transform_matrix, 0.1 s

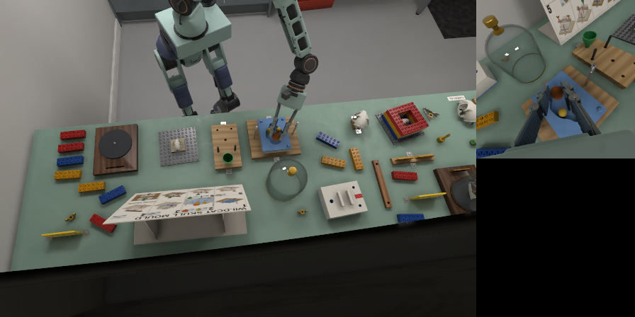R 621 67 91, 40 -56 -73, -81 -59 0, 29. Base. Camera 932 -335 1028, -30 21 -93, 52 86 3
matrix: 0.430 -0.810 0.398 0.621 -0.590 -0.586 -0.556 0.067 0.683 0.005 -0.730 0.091; gripper: 0.029
base: 0.000 0.000 0.000

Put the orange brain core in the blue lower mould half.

matrix: 0.429 -0.810 0.400 0.621 -0.588 -0.586 -0.558 0.067 0.686 0.004 -0.727 0.081; gripper: 0.026
